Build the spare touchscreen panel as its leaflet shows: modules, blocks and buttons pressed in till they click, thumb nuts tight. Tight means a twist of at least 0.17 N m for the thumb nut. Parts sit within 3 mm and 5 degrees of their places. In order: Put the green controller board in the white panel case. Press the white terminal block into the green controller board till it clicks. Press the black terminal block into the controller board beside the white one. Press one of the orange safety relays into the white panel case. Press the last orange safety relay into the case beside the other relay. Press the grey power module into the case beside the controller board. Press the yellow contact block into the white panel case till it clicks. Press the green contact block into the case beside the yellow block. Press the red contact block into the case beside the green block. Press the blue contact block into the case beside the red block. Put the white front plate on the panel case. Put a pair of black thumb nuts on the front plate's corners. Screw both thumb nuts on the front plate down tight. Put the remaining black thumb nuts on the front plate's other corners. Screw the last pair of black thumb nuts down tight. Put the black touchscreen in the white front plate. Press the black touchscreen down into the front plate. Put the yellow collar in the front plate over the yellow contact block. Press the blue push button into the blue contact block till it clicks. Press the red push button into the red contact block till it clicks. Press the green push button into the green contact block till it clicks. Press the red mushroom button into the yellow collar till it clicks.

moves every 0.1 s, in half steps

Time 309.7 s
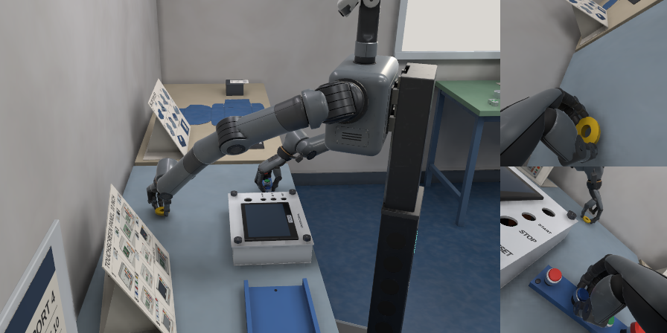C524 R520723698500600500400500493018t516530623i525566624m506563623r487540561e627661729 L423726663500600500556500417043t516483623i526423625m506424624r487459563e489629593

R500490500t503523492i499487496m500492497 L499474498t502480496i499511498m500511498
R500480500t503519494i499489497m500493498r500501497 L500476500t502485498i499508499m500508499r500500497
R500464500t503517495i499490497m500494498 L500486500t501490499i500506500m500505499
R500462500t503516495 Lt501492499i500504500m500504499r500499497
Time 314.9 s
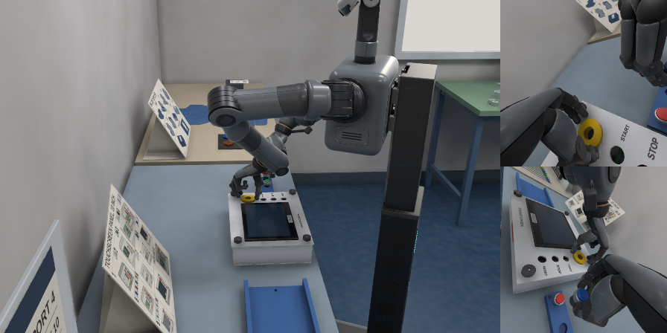C524 R523699686497600499432497427019t517529623i525567624m506563623r486542556e614636754 L500707657503600501590498456053t516488624i527419625m506420625r487458557e484605583

R520510434497440500500 L500452497i500498500m500497500r500502506
R520512434496442501500 L488424489r500502506e506438469
R520512431496442501500 L475406474498498501500r500501505e512418446
R519510432497442500500 L453432448e523434415
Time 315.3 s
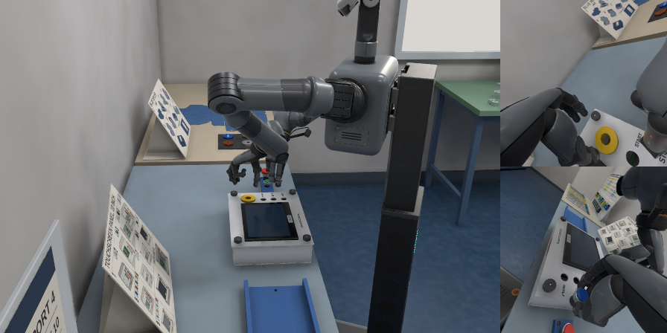C524 R528702671497600495470494405019t517529623i525567624m506563623r486542556e601639754 L497692655502600501590498457057t516490624i527417625m506417625r487460564e486593576

R518508435497444500500 L431472424500496500500e534474385
R515508446499454498500 L418498412500494500500r500500501e543502377
R511506460500466500500 L414510410e551512389
R506504479500482500500 L415512412498496501500e552506409
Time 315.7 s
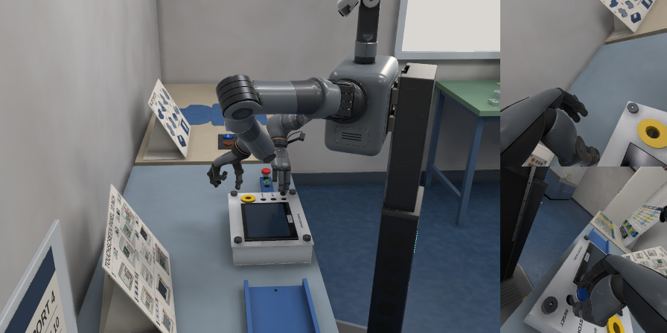C524 R531703659499600493505494400019t517529623i525567624m506563623r486542556e588643751 L480689636502600501591499459057t516490624i527417625m506417625r487460566e495591551

L418512412500494503500e552506425
L420512413
L417512413498496501500
R500500500 L415512412498496501500
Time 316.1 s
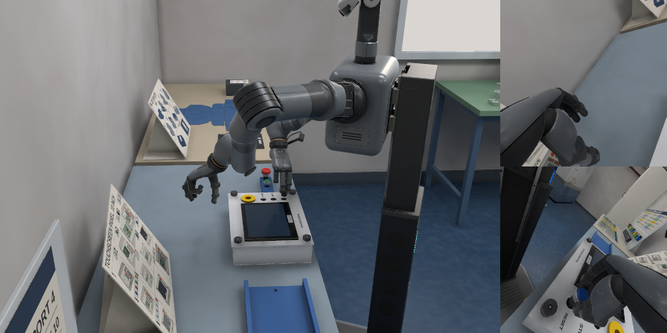C524 R532703659499600493507493400019t517529623i525567624m506563623r486542556e587644750 L462691617500600500593500462057t516490624i527417625m506417625r487460566e505591537

L417512413500496500500
L435510429
L456506451
L477502475
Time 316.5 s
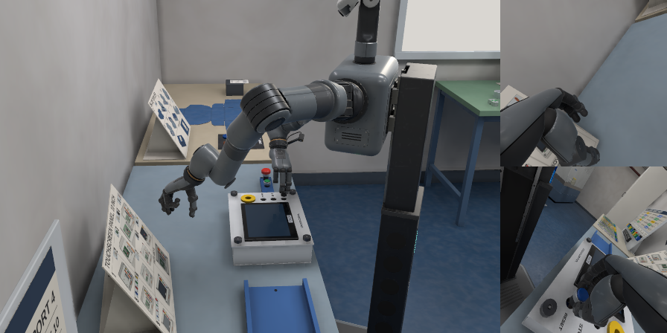C524 R532703659499600493507493400019t517529623i525567624m506563623r486542556e587644750 L447694601501600500593499464057t516490624i527417625m506417625r487460566e509590533

hold
L500498500
hold
L500500500
R499506498499500498500
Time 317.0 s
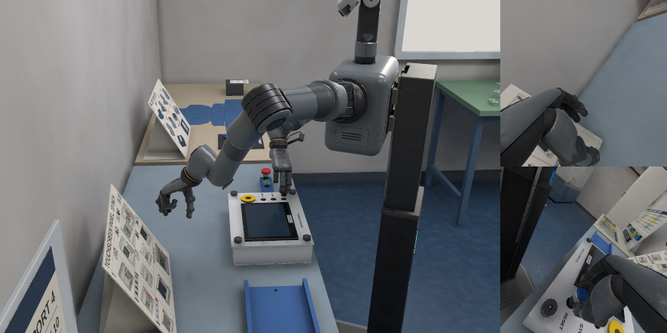C524 R532703659499600493507493400019t517529623i525567624m506563623r486542556e587644750 L446694600500600500593500464057t516490624i527417625m506417625r487460566e510590533

R499512498
R499514498499500498500
R500512500
R500510500
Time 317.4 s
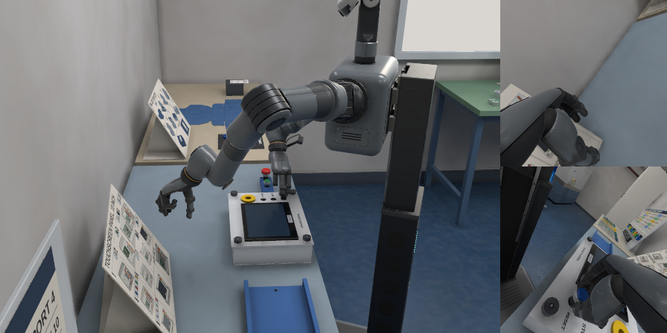C524 R532706659500600492507492401019t517529623i525567624m506563623r486542556e587645750 L446694600500600500593500464057t516490624i527417625m506417625r487460566e510590533

R500510500
hold
hold
hold
hold
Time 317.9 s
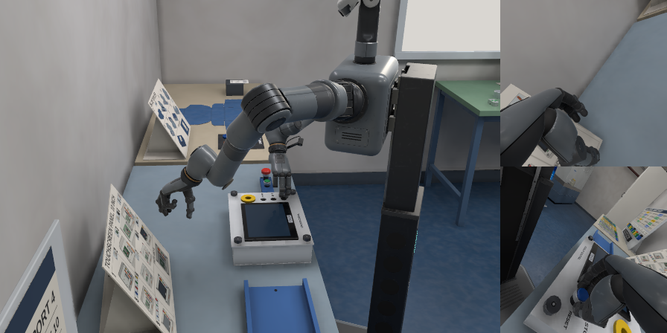C524 R532708659500600492507492401019t517529623i525567624m506563623r486542556e587645749 L446694600500600500593500464057t516490624i527417625m506417625r487460566e510590533

R500508500
R500516500t502513497i499492498m500495498
R500512500t501504499i500497499m500498499
Rt500499500i500501500m500501500
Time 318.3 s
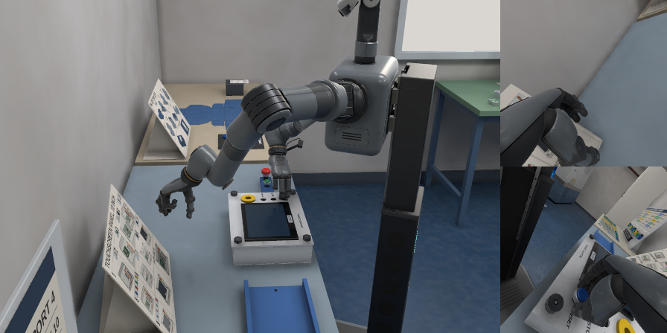C524 R532710659500600492507492401020t517528623i525567624m506563623r486542556e587646749 L446694600500600500593500464057t516490624i527417625m506417625r487460566e510590533

Rt500499500m500502500
Rt500499500i500502500m500502500
Rt500498500i500502500m500502500
Rt500494500i501506500m500506500r500499502
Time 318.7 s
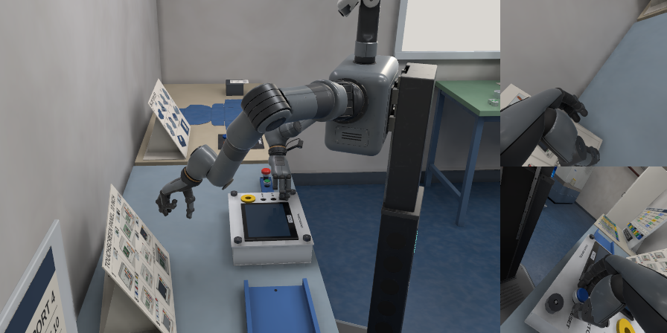C524 R532710659500600492507492401024t517527623i526569624m506566623r486542556e587646749 L446694600500600500593500464057t516490624i527417625m506417625r487460566e510590533

Rt500493500m500506501r500499505
Rt500493500i500502500m500505501r500500506
Rt500495500m500503501r500499505
Rr500499505
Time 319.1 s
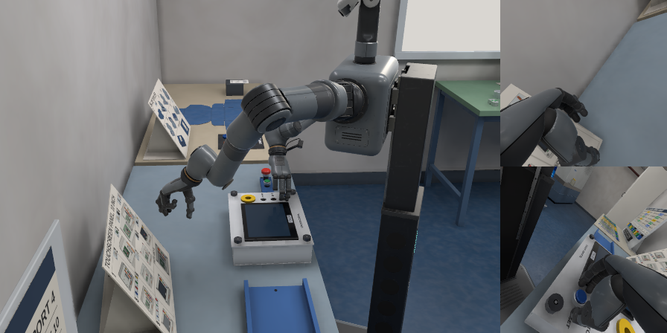C524 R532710659500600492507492401036t517520623i526573624m506572624r487542562e587646749 L446694600500600500593500464057t516490624i527417625m506417625r487460566e510590533

Rr500499504
R500498500
R500488500504500499500r500500502
R500478500508500501500t500502500i500498500m500497500
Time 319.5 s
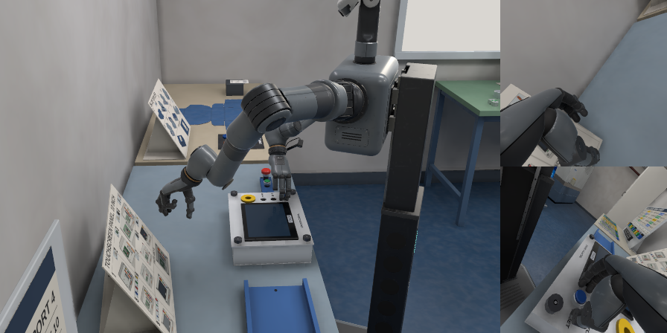C524 R532709659501600494507494400038t517518623i526573624m506573624r487540566e586646749 L446694600500600500593500464057t516490624i527417625m506417625r487460566e510590533

R502474496510500502500t500505500i500496500m500495500
R503476495508500501500t500505500i500496500
R502486496t500505500i500496500m500495500
Rt500504500i500496500m500495500
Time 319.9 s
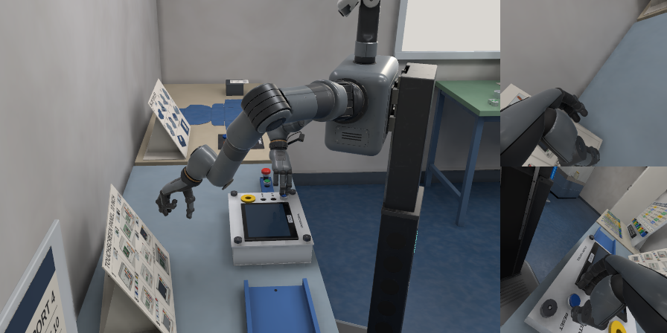C524 R532704658500600499507500400028t517523623i525569624m506567624r487540567e585645749 L446694600500600500593500464057t516490624i527417625m506417625r487460566e510590533

Rt500504500i500496500m500495500
Rt500504500i500496500m500495500
R500504500t500504500i500496500m500495500
R502508499t500504500i500496500m500495500
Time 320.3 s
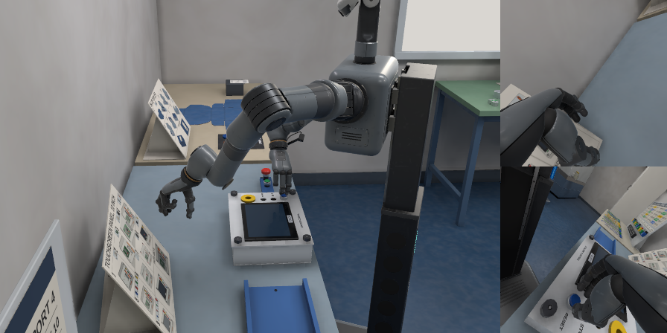C524 R532704658500600499507499400018t517528624i525564624m506561625r487540567e585645749 L446694600500600500593500464057t516490624i527417625m506417625r487460566e510590533

R502512499t500504500i500496500m500495500
R500514500t500504500i500495500m500495500
R498514501t500504500i500495500m500495500
R501514502t500505500i500495500m500499500
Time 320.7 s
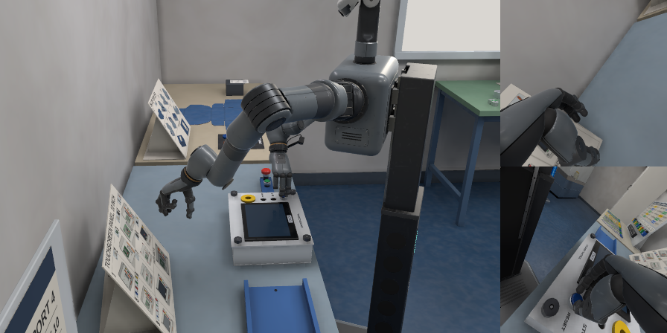C524 R532707658500600499507499400008t517532624i525558625m506556625r487540567e585646748 L446694600500600500593500464057t516490624i527417625m506417625r487460566e510590533

R501514502t500505500i500499500m500501500
R503516503502500499500t500506500i500501500
Rt500506500
Rt500507500
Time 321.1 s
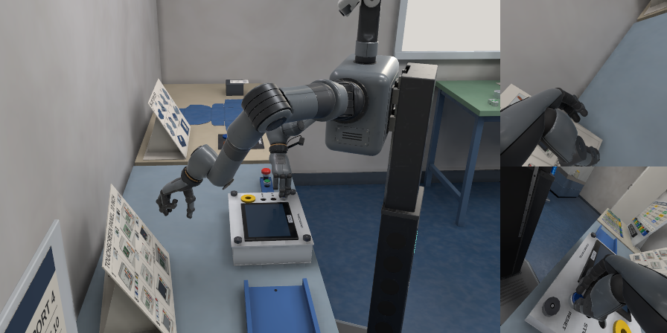C524 R532707658499600500507500400007t517535624i525559625m506557625r487540567e585646748 L446694600500600500593500464057t516490624i527417625m506417625r487460566e510590533

R501506502t500508499
R503498500t501509497i500495499m500495498
R502490499t501509496r500500498
R502484499t501508497i500495498m500494497
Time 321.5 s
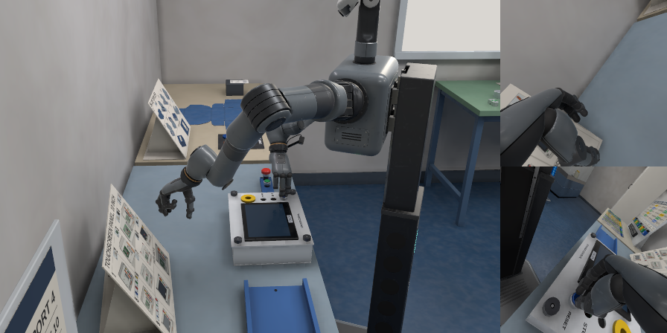C524 R532706658500600500507500400000t517541623i524556624m506557625r487540566e585646749 L446694600500600500593500464057t516490624i527417625m506417625r487460566e510590533

R503486500m500495498r500500497
Rt501504499i500498499m500498499
Rt501504498i500497499m500498499r500500498
Rt500499502i500498501m500498501r500500503
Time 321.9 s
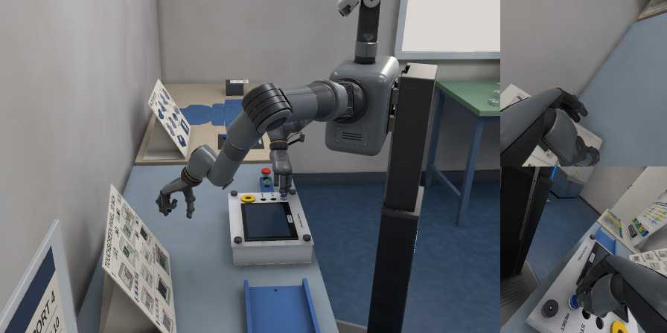C524 R532705658500600500507500400000t517544622i524555624m506553623r487540563e585645749 L446694600500600500593500464057t516490624i527417625m506417625r487460566e510590533

hold
Ri500496500
R500490500t500504499i500497499m500498499r500500499
R500472500t500504499i500497499m500498499r500500498
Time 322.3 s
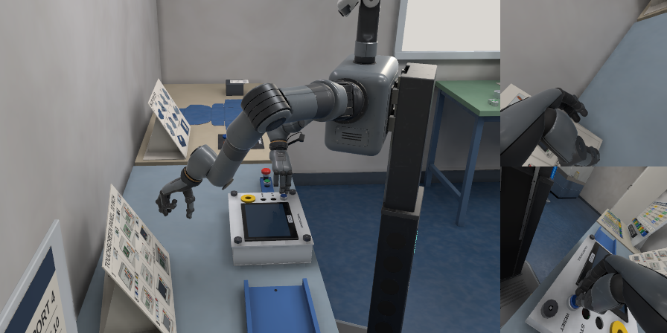C524 R532704658500600500507500400000t517542624i524554625m506552625r487540566e585645749 L446694600500600500593500464057t516490624i527417625m506417625r487460566e510590533

R491466518500514500500r500500498
R479476546500538500500r500500498
R472484566500554500500t500501499i500499500m500501500r500500499
R471488571500560500500t500490501i501509501m500511501r500500501
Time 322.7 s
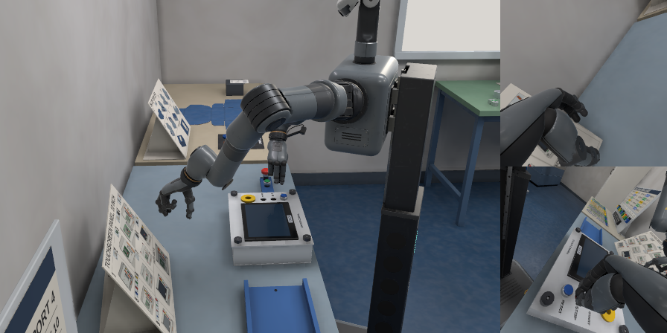C524 R528698667500600500482500402000t517542624i524554625m506552625r487540564e592640753 L446694600500600500593500464057t516490624i527417625m506417625r487460566e510590533

R471500568498560501500t500478501i501515501m500517501r500500503
R470518564498560501500t500476500i502517500m500519500 L500500500
R476540549500560500500t500483499i502516499m500516499
R486562527500560500500i501510499
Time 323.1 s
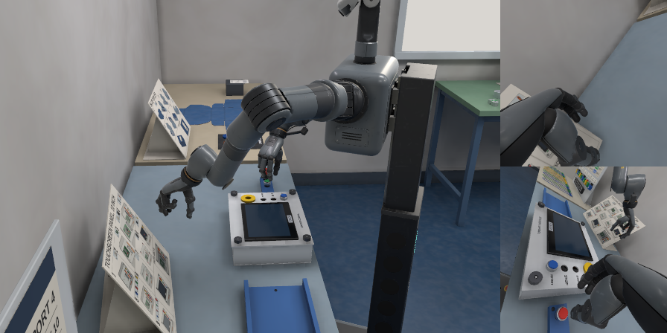C524 R522702681500600499440499420035t517520624i526572625m506572625r487540567e605639754 L446694600500600500593500464057t516490624i527417625m506417625r487460566e510590533

R495566512501552502500
R500554503501540502500
R502536499501526502500
R502516496
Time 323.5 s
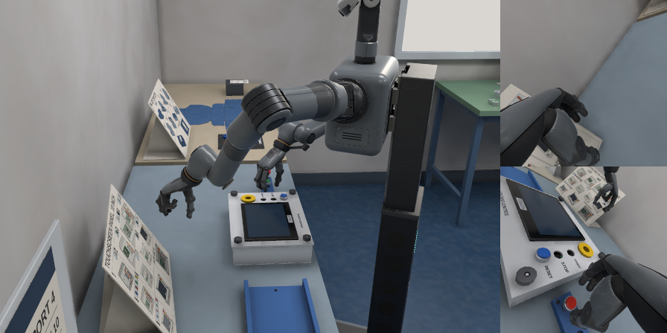C524 R521713682500600499418500443043t517517624i526577625m506577624r487540567e614650745 L446694600500600500593500464057t516490624i527417625m506417625r487460566e510590533

R500504497
hold
hold
R500514500
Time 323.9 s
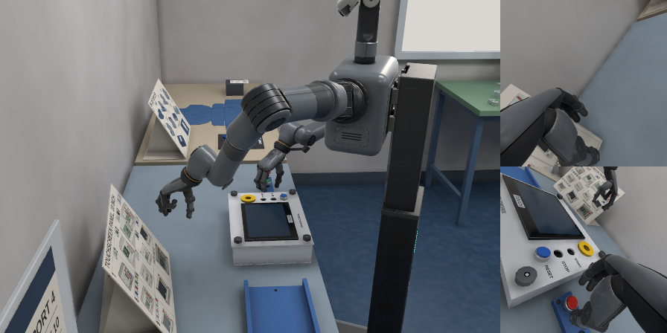C524 R521714682500600499417499444043t517517624i526577625m506577624r487540567e614651744 L446694600500600500593500464057t516490624i527417625m506417625r487460566e510590533

R499530498
R499536498
R500534500t500504500i500497500m500498500
R501526502502502499500t500510500i499491500m500492500
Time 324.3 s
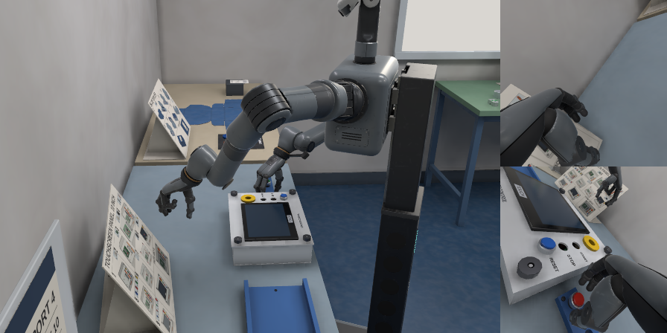C524 R521721682500600500417500444042t517518624i526577625m506577624r487540567e614654742 L446694600500600500593500464057t516490624i527417625m506417625r487460566e510590533

R500518500t500512500i499488500m500488500
R500510500500500500500t500504500i500495500m500495500
Rt501510498i500495499m500496499r500500499
R500500500t502523492i499490496m500491496r500500497
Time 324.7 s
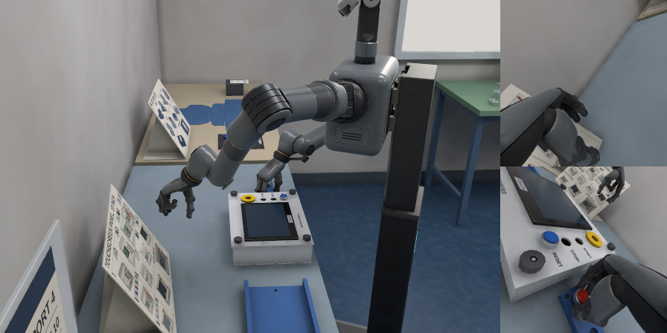C524 R521723682500600500417500444024t517527624i525567625m506568624r487540567e614655741 L446694600500600500593500464057t516490624i527417625m506417625r487460566e510590533

Rt504534485i499483494m500485493
Rt505533485i499482494m500486494r500500497
R499498498t505532486i498481494r500500497
R499490498t505530487r500500497
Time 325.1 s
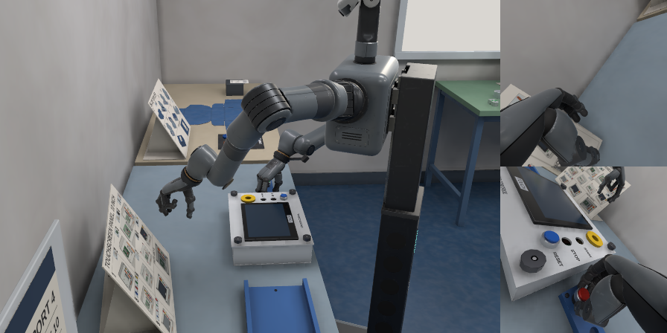C524 R521723682501600500417500444018t516531622i525567624m506565623r487541563e614655741 L446694600500600500593500464057t516490624i527417625m506417625r487460566e510590533

R499482498t505528488i499482494m500487495r500500497
R499468498t504525490i499484495m500489496r500500497
R499458498t504519494i499487497m500492498
R500472500t503513496i499490497m500495498r500501497
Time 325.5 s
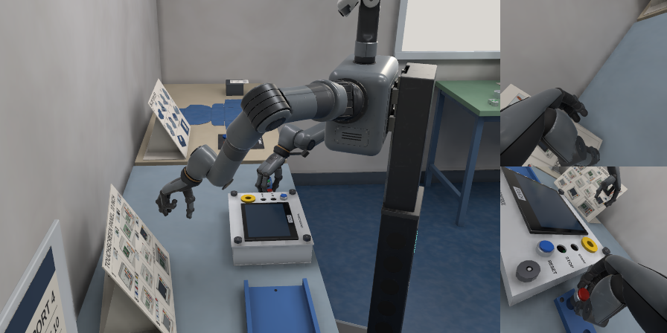C524 R521717682500600500417500444018t516531622i525567625m506565623r487541559e614653743 L446694600500600500593500464057t516490624i527417625m506417625r487460566e510590533

Rt503512497
Rt502511497i499491497m500496498
R500500500i499492498m500497499r500501499
Rt502514496i499492498m500497499
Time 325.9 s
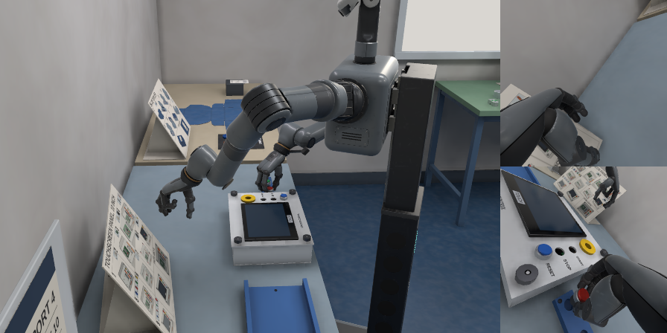C524 R521716682500600500417500444020t517529623i525567624m506565623r487542557e614652743 L446694600500600500593500464057t516490624i527417625m506417625r487460566e510590533

Rt502515496i499491498m500496499
Rt502516495m500495498r500501500
Rt502517495i499489497m500494498
Rt502516495
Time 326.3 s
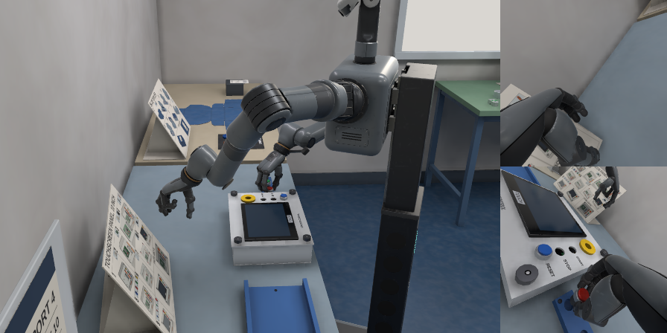C524 R521716682500600500417500444019t517530623i525567625m506565623r486543556e614652743 L446694600500600500593500464057t516490624i527417625m506417625r487460566e510590533

hold
hold
R500476500500496500500
R499452498500488500500t502515496
R499438493500468503500
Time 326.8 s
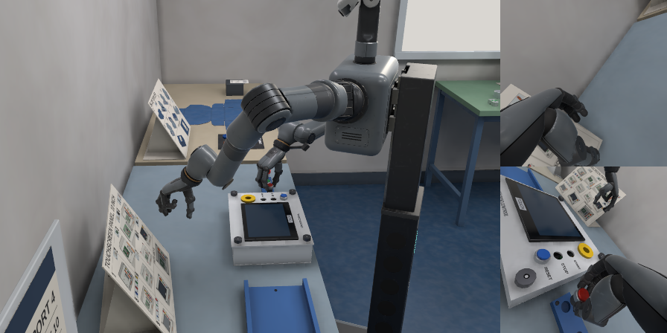C524 R521710682500600500420500441019t517530623i525567624m506565623r486543556e613650746 L446694600500600500593500464057t516490624i527417625m506417625r487460566e510590533

R501436483498448504500
R503450461497440503500
R507472440497438500500t502518494i499488497m500494498
R506496430497438500500t503520493i499487496m500493497
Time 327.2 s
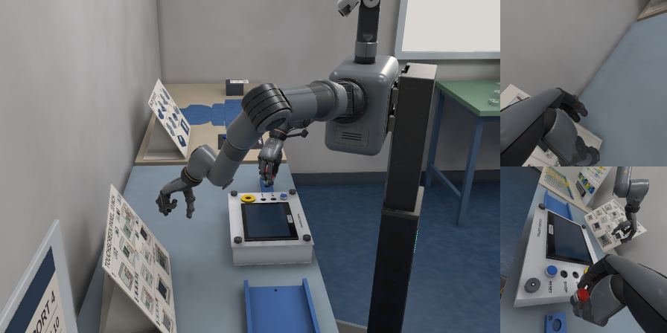C524 R522700673498600498452497413019t516530623i525567624m506565623r486543556e600640753 L446694600500600500593500464057t516490624i527417625m506417625r487460566e509590533

R505512428496442501500t503521493m500492497
R506516435497460500500
R506514448498480501500
R505508472t503517495i499489497m500494498
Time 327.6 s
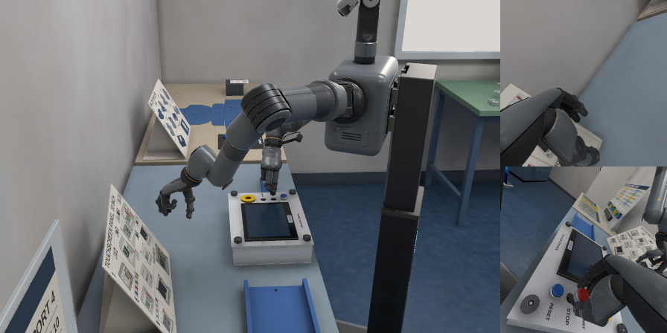C524 R523703660498600496481496402019t516530623i525567624m506565623r486543556e587645750 L446694600500600500593500464057t516490624i527417625m506417625r487460566e510590533

R504502492t502515496i499490498m500495499
Rt502513496i499491497m500496499
Ri499491498
Rt502512497
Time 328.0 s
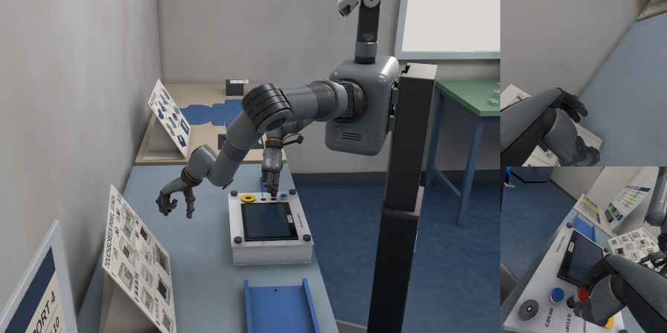C524 R523703659498600496481495402019t516530623i525567625m506565624r486543556e587645749 L446694600500600500593500464057t516490624i527417625m506417625r487460566e510590533

hold
hold
Rm500496499 L499500498
hold
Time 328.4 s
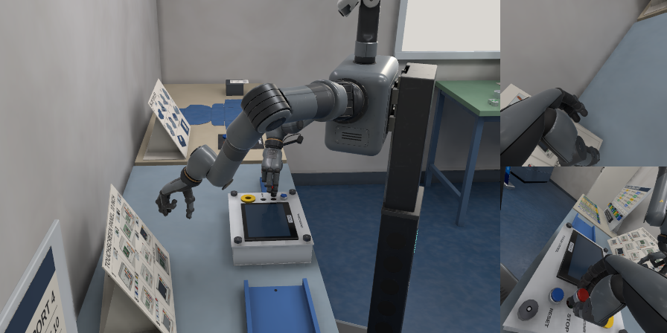C524 R523703658498600496481495402020t516529623i525567625m506565624r486543556e587645749 L446694600500600500593500464057t516490624i527417625m506417625r487460566e510590533

Rt502512497i499492498m500497499
hold
Rt502511497
R500502500
R499508498500500497500
R499512498
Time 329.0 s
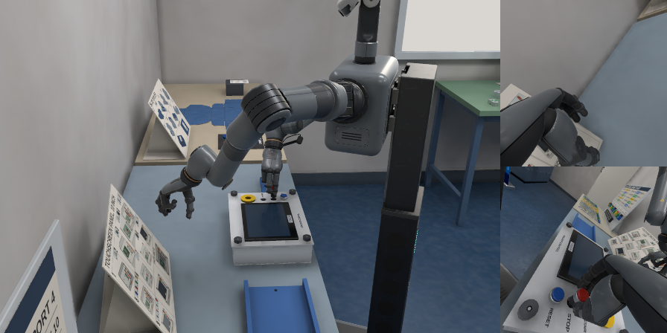C524 R523704658499600496481495402020t517529623i525567625m506565624r486543556e586646749 L446694600500600500593500464057t516490624i527417625m506417625r487460566e509590533

R500512500
R500510500
R500510500
R502510499
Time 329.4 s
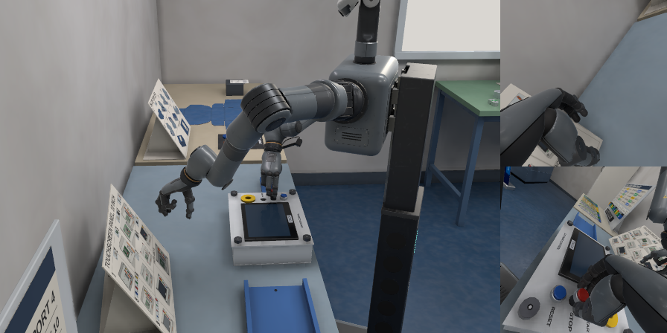C524 R523707658499600496481496402020t517529623i525567625m506565624r486543556e586647748 L446694600500600500593500464057t516490624i527417625m506417625r487460566e509590533

hold
Rt501511497
hold
hold
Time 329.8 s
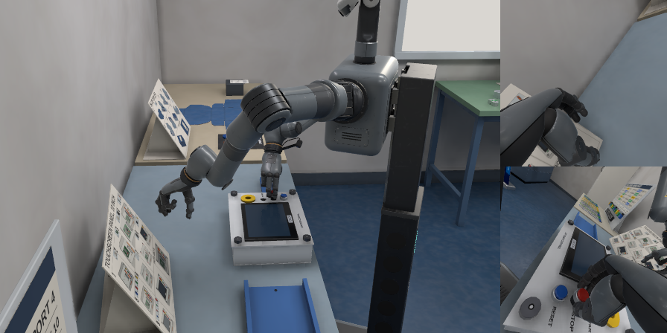C524 R523707658499600496481496402020t517529623i525567625m506565624r486543556e586647748 L446694600500600500593500464057t516490624i527417625m506417625r487460566e509590533

R501508502
R501514502t501508498i500494498m500498499
R500510500t500503500i500498500m500499500
Rt500499500i500501500m500501500
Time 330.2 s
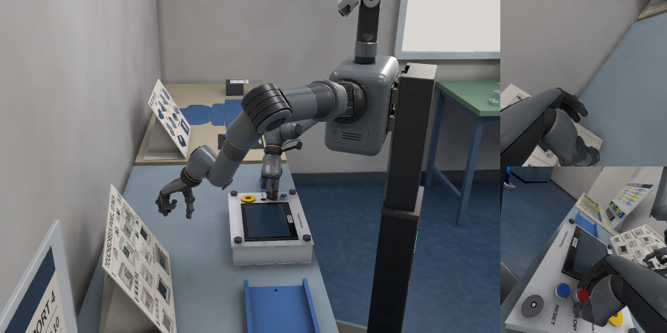C524 R523709658499600496481496402021t516529623i525567625m506565624r486543556e586648748 L446694600500600500593500464057t516490624i527417625m506417625r487460566e509590533

Rt500499500i500501500
R500500500t500498500i500502500m500502500
Rt500498500i500502500m500503500
Rt500494500i501505500m500506500r500499502
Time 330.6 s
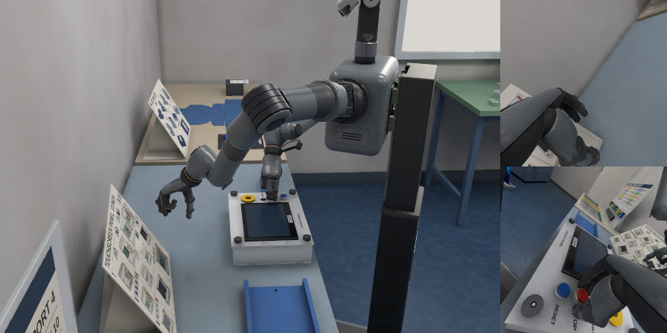C524 R523710658499600496481496402025t516526624i526569625m506567624r486543556e586648747 L446694600500600500593500464057t516490624i527417625m506417625r487460566e509590533

Rr500499505
Rt501496500r500499505
Rt501498500r500499505
Rm500501501r500499505
